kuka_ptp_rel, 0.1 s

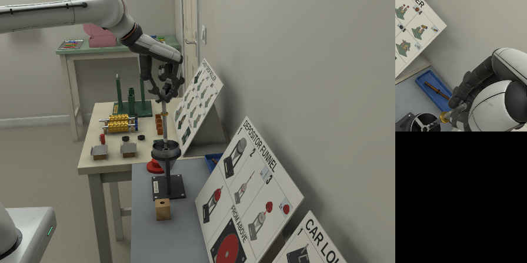R joints -20 -11 98 -12 63 -25, 536 215 309, 3 2 -100, 90 44 4, 0, tips 21 55 176, 34 76 178, 9 75 177, -14 60 80, -31 60 72. Torso joints 384. Base. Camera 607 -901 675, 2 92 -40, 100 -3 -2

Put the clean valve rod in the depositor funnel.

PTP_REL {A1 -0.01, A2 0.02, A3 0.43, A4 0.20, A5 -0.54, A6 0.12}
